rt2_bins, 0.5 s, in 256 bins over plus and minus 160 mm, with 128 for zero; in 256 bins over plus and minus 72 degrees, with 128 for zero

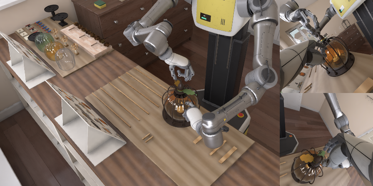R 558 75 1048, 0 0 -100, -50 87 0, 35, tips 14 25 134, 26 76 136, 7 77 135, -11 44 71. L 626 170 888, -28 -51 -81, 38 72 -59, 0, tips 27 -85 102, 31 -119 131, 5 -44 70, -11 -41 63. Base. Camera 1386 620 1903, -51 -51 -69, -63 77 -10

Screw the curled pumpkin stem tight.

0 127 125 124 127 128 58 178 128 130 128 128 127 128 128 127 128 128 128 128 128 128 128 128 128 128 255 128 128 128 128 128 128 128 128 128 128 128 128 128 128 128
